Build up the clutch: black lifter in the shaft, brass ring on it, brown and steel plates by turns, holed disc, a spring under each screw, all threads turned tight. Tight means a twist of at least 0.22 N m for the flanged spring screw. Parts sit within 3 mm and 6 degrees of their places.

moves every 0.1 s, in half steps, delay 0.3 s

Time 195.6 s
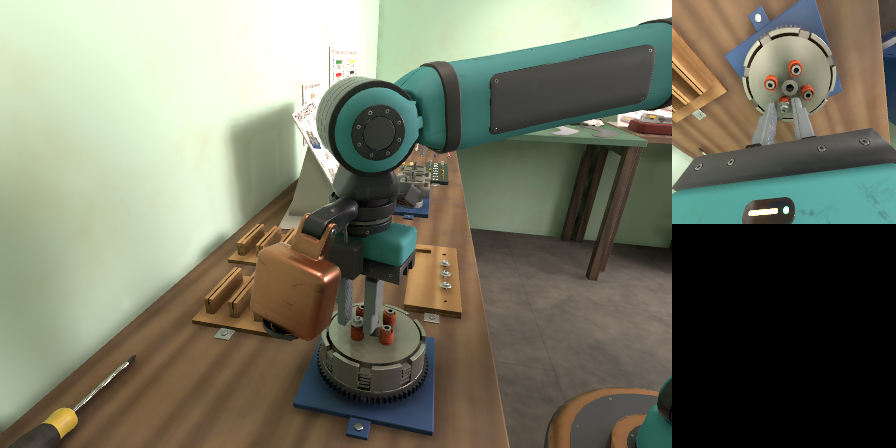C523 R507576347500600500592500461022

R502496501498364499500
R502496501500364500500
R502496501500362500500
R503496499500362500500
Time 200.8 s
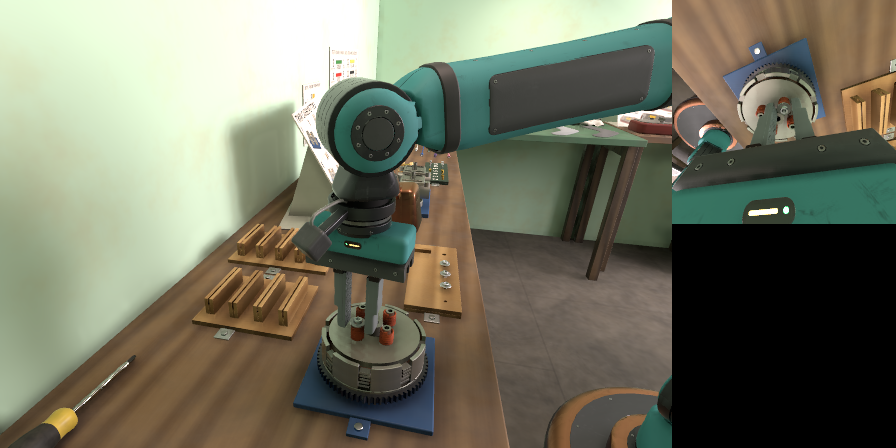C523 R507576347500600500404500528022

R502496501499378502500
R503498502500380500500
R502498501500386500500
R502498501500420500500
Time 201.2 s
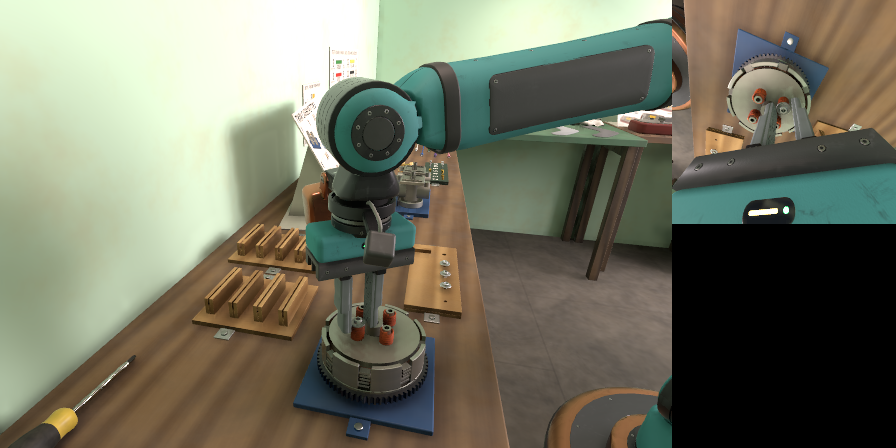C523 R507576347500600500410500456022

hold
hold
hold
hold
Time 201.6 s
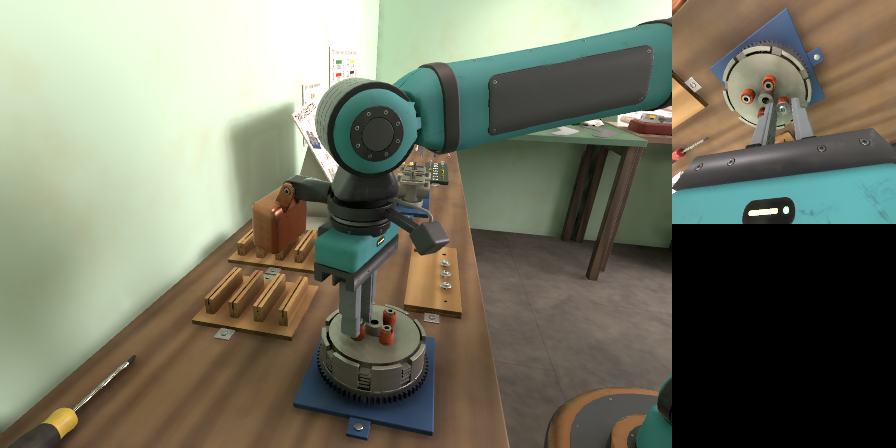C523 R507576347501600500452500412022

hold
hold
R503496502
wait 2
R504496500500540500478
R504496500500582500500
R503496502500612500500
R503496502500620500500
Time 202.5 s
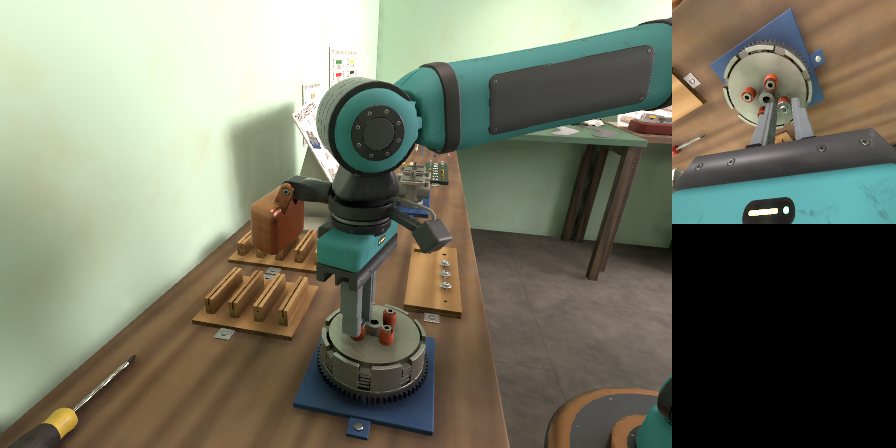C523 R507576347500600500454500411022

R503496502500622500500
R503496502502622501500
R502496501502622501500
R503496499500620500500
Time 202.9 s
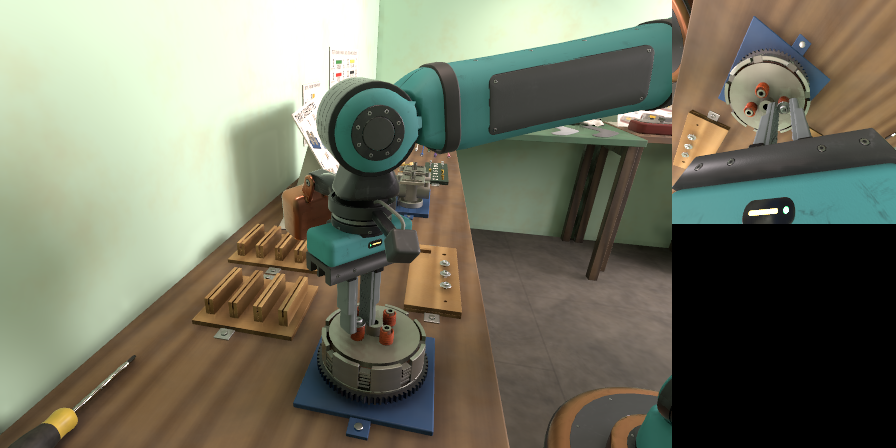C523 R507576347500600500414500450017

R503496499500620500500
R502496501500620500500
R502496501500622500500
R502496501500616500500
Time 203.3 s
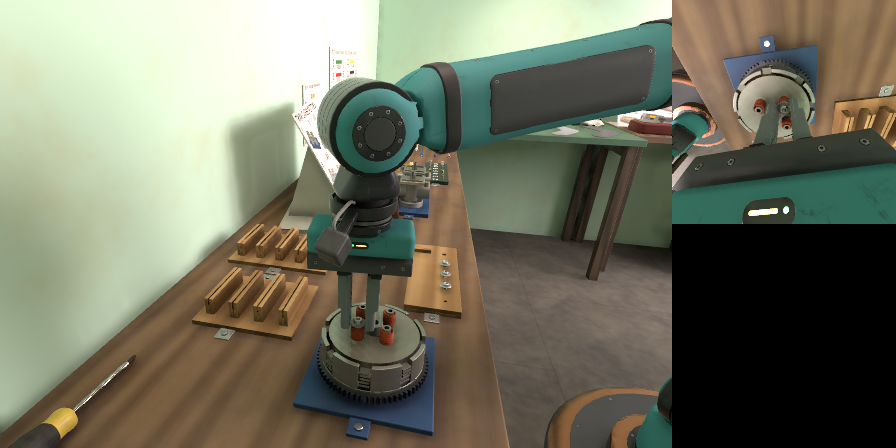C523 R507576347500600500402500522017

R502496501500582500500
hold
hold
hold
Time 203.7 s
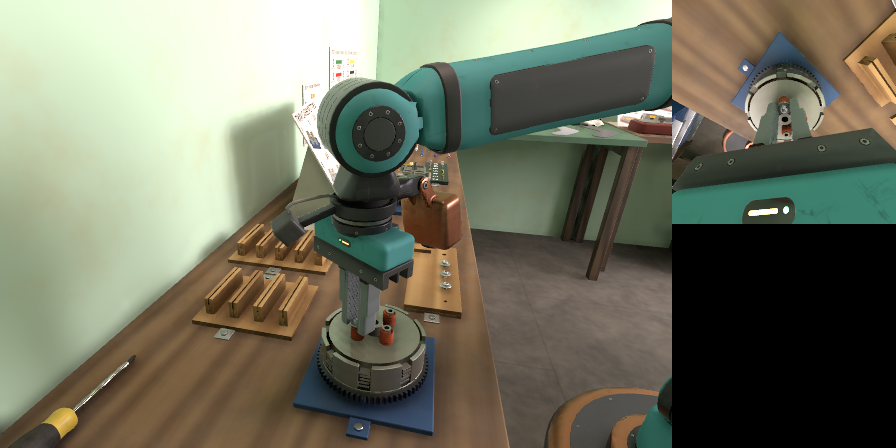C523 R507576347500600500441500581017

hold
R503496502499502502510
R503496502499502502505
hold
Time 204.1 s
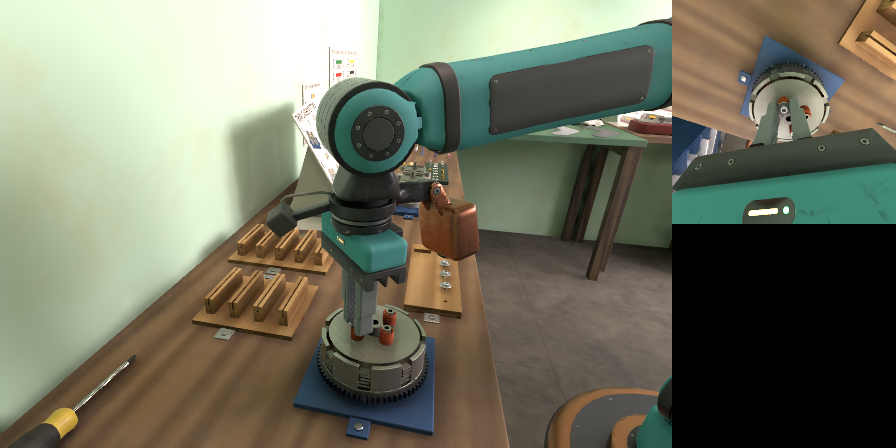C523 R507576347501600500456500590017

hold
R502488501
R503472502
R513462513500488500506
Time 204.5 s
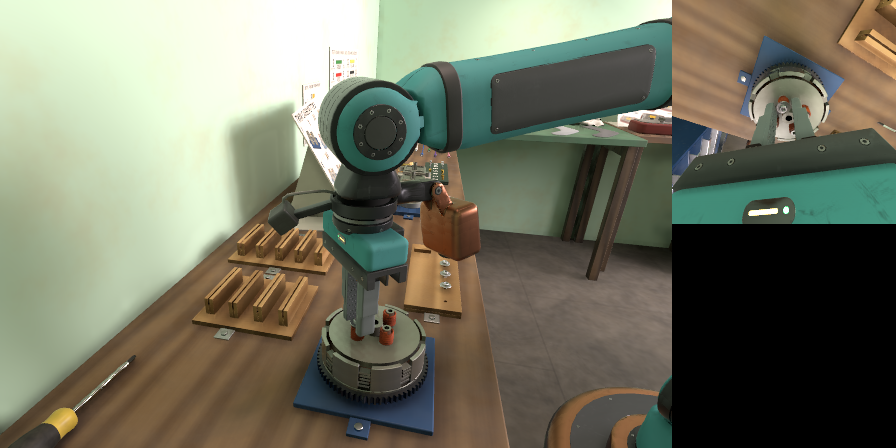C523 R507576347500600500457500590022

R529464533500470500500
R543476551500442500500
R553488562500414500500
R555500563500394500500
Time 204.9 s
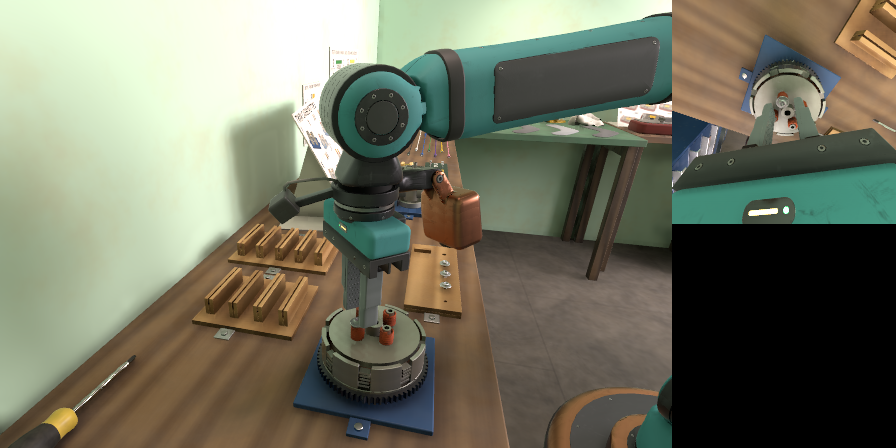C523 R508572348500600500454500589028

R555504563500384500500
R553506562502382501500
R555508563502382501500
R555508563502382501500
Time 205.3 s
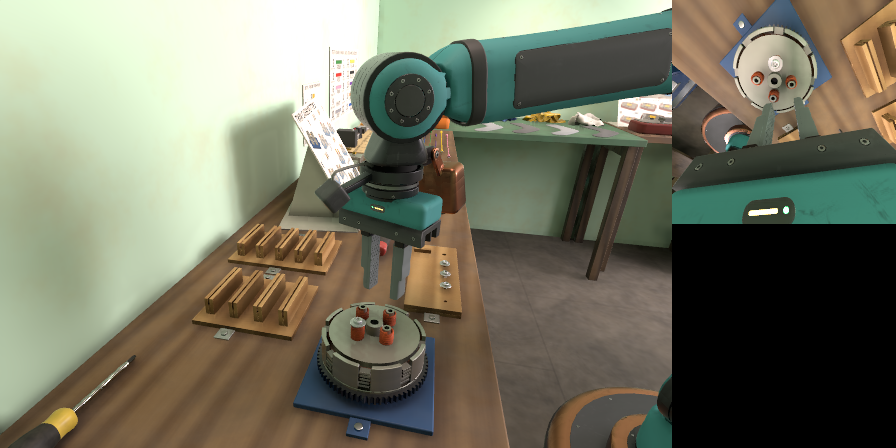C523 R517570358500600499416500554028

R555508563500382500500
R553508562500382500500
R553508562500382500500
R553508562502382501500
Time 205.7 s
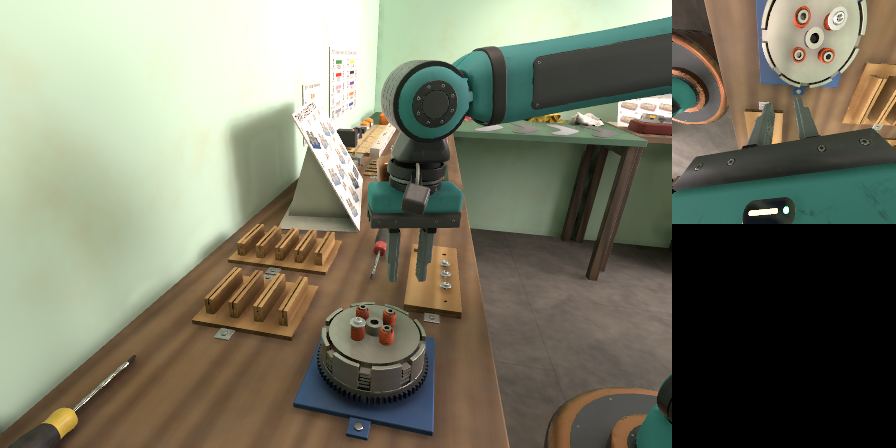C523 R526572369500600500401500485028

R553508562502382501500
R553510562502382501500
R553512562500382500500
R553522562500388500500
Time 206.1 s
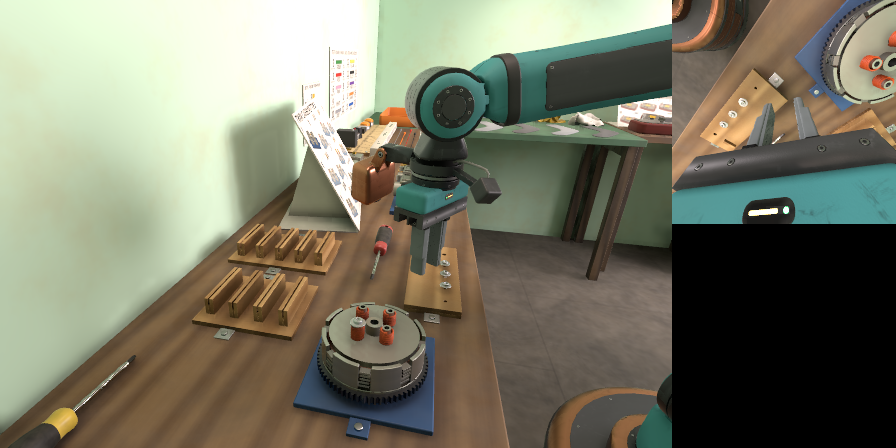C523 R535574380500600500435500424028

R553534562500398500500
R545542552500424500500
R529544533500456500500
R513534513
